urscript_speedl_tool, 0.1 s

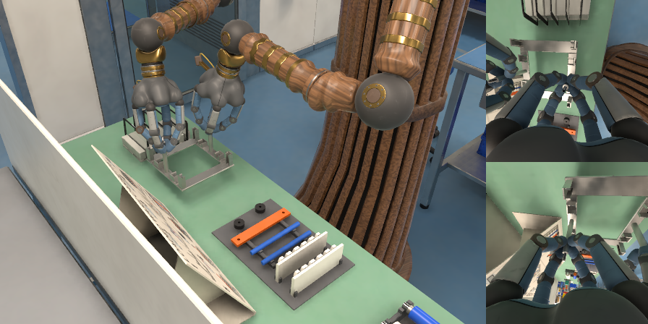R -210 778 1066, 9 91 -40, 98 -15 -10, 6, tips 0 -13 179, 14 0 179, 0 12 178, -13 -1 179. L -94 778 1158, -28 96 8, 8 -6 99, 6, tips 0 12 178, 13 1 178, 0 -13 178, -13 1 178. Base. Camera 928, 0 62 79, 100 0 0

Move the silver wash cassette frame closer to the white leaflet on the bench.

speedl(in_tool([0.064, 0.072, 0.113, 0.00, 0.00, 0.00]), a=5) # right
rq_move(255) # right
set_thumb([0.000, 0.000, 0.000]) # right
set_index([0.000, 0.000, 0.000]) # right
set_middle([0.000, 0.000, 0.000]) # right
set_ring([0.000, 0.000, 0.000]) # right
speedl(in_tool([-0.120, 0.007, 0.086, 0.00, 0.00, 0.00]), a=5) # left
rq_move(255) # left
set_thumb([0.000, 0.000, 0.000]) # left
set_index([0.000, 0.000, 0.000]) # left
set_middle([0.000, 0.000, 0.000]) # left
set_ring([0.000, 0.000, 0.000]) # left
set_base([0.000, 0.000, 0.00])
